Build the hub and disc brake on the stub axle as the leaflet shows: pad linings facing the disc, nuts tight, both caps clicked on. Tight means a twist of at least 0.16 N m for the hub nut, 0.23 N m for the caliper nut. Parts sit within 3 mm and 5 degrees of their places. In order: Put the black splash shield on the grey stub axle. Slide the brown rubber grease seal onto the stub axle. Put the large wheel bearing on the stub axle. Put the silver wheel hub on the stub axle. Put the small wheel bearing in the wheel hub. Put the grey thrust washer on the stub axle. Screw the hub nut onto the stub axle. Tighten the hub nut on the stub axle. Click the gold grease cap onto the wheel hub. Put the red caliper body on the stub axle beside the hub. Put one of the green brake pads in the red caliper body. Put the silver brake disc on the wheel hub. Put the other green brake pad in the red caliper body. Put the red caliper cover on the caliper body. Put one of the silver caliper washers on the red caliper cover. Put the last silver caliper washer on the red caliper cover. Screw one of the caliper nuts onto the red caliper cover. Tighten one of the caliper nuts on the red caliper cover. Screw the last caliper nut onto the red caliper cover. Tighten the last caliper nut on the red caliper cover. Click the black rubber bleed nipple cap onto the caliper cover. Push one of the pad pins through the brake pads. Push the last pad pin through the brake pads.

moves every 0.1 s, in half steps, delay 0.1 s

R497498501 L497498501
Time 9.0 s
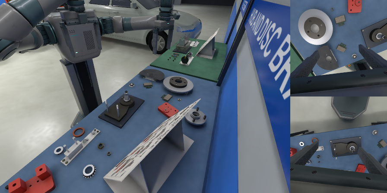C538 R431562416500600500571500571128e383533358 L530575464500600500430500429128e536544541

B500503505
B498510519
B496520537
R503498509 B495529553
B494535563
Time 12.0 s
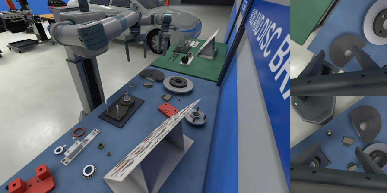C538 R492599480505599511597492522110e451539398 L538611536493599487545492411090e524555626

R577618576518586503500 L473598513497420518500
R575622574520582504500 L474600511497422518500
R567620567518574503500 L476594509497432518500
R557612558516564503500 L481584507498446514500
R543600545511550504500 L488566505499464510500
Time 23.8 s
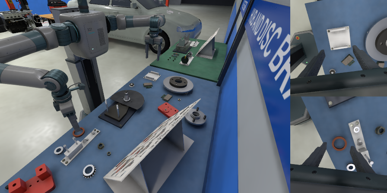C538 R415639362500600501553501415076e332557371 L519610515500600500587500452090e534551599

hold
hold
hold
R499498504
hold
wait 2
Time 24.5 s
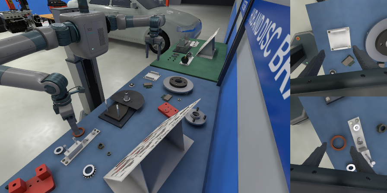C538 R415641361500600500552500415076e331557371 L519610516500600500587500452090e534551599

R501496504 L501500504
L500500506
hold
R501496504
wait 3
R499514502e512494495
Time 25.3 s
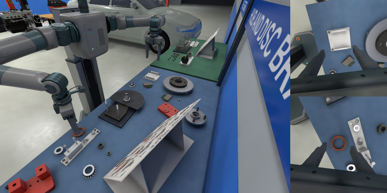C538 R415641362500600500552500415076e332557371 L519610516500600500587500452090e534551599

R501532503
R499546504
R499552504
R499542502
R499532502
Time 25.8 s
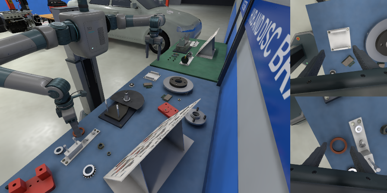C538 R415649362500600500552500415076e334557370 L519610516500600500587500452090e534551599

R499518502
hold
hold
hold
R499498502500500500460
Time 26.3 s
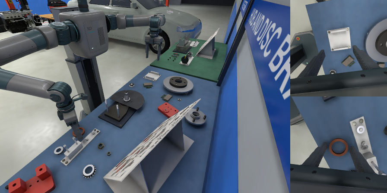C538 R415652362500600500552500415076e334558370 L519610516500600500587500452090e534550599

R499498502500500500460
R499498502500500500460
R499498502500500500490
R499498502500500500490
R499498502500500500490
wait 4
R499476502500496500500
R501454504500492500500
R504420508500484500500
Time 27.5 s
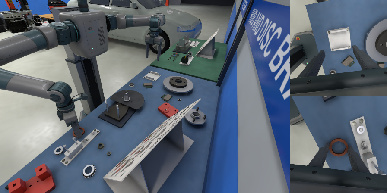C538 R415650362500600500553500415059e334557370 L519610516500600500587500452090e534550599

R510398514499474502500
R525376527499462502500
R539368544499452502500
R560374563500444500500
R577390581500438500500
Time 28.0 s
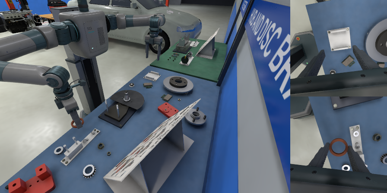C538 R420630366500600500570500428059e336555369 L519610516500600500587500452090e534550599

R593416596500434500500e611490468
R604440608500432500500e634490468
R610460616500430500500e649490473
R614474619500428500500e657496480
R614482619502430501500e665498487
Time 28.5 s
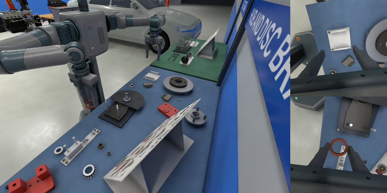C538 R439616385500600500594500466059e360553363 L520610516500600500587500452090e534550599

R615486620502432501500e670498499
R615490620502434501500e673500508
R615496620501438498500e672500520
R612512617501444498500e663506528
R604532608501450498500
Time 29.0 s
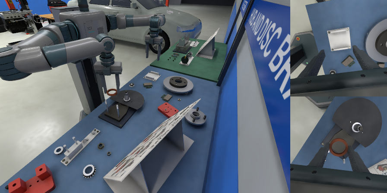C538 R462614407499600500599501511059e393553364 L520610516500600500587500452090e534550599

R575562580501464498500
R545588550501476498500
R518596522
R504592508
R499572504
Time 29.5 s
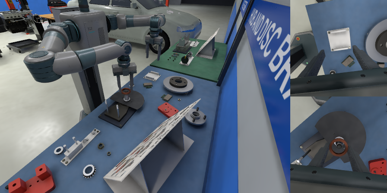C538 R475628420499600500595501531059e407561368 L520610516500600500587500452090e534550600

R497552501
R497530501
L499500502
hold
R497500501
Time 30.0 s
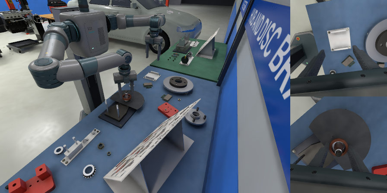C538 R475636420500600500595500531059e407565369 L520610516500600500587500452090e534550600

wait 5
R498498499
hold
hold
R497500501
R497502501
R497506501
R499508502
R499510502
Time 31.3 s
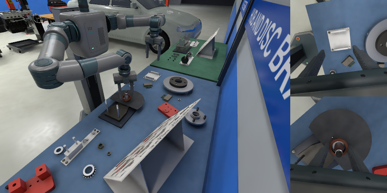C538 R474637420500600500595500531059e406566369 L520610516500600500587500452090e534551600

R499512502
R497512501
R497512501
R497512501
R497512501
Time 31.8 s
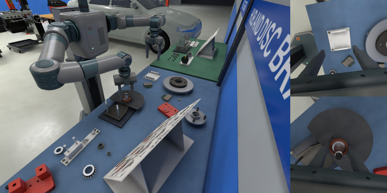C538 R474640420500600500595500531059e406567369 L520610516500600500587500452090e534551600

R497510501
hold
hold
R497502501500500500515
hold
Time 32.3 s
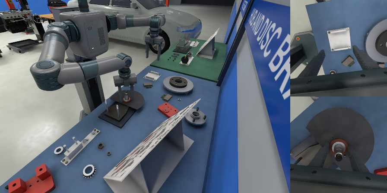C538 R474641420500600500595500531061e406568369 L520610516500600500587500452090e534551600

hold
hold
R500494500 L501498504
R500478500 L508498521
R500456500 L518498541
R499426502 L533498569
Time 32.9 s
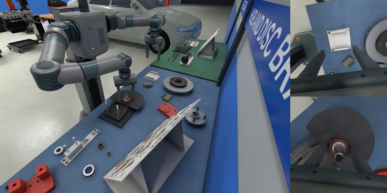C538 R474640420500600500595500531074e406567369 L520610517500600500587500452090e533551602

R500404500e507448498 L545498592
R513406485500506500500 L553498607
R529422467500514500500 L555498612
R548462446500528500500 L551498604
R559498433500538500500 L543498589
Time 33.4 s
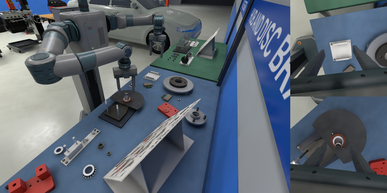C538 R477625417500600500596500527074e407559368 L530610535500600500587500452090e526552622

R565524426500544500500 L533498567
R563536425500546500496 L524498550
R562538429498548499500 L514498529
R559540431498548499500
R561542431498546499500
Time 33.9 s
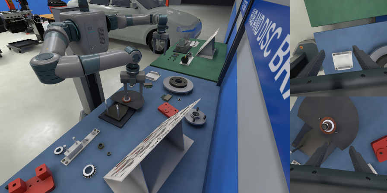C538 R489629403499600501600501498070e412562370 L536610547500600500587500451090e521552630

R559542431499546497500
R556540434499540497500
R550536440499534497500
R540528454498524499500
R530520465498516499500
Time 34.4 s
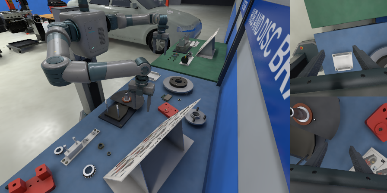C538 R501637390499600501596501470070e418566373 L536610547500600500587500452090e521552630

R517512480
hold
R501502496499502497500
hold
hold
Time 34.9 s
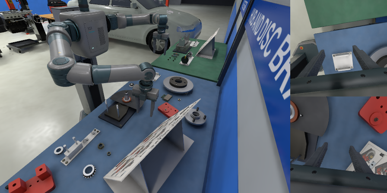C538 R504639387500600500594500465070e419566374 L536610547500600500587500452090e521552630

hold
hold
hold
hold
L496498499
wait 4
B505496492
B513490477
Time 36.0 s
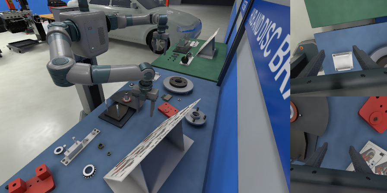C538 R504639386500600500594500465070e419566373 L536610547500600500587500451090e522552629

B522482459
B529475445
R498504493 B535469435
B537466429
B537466428
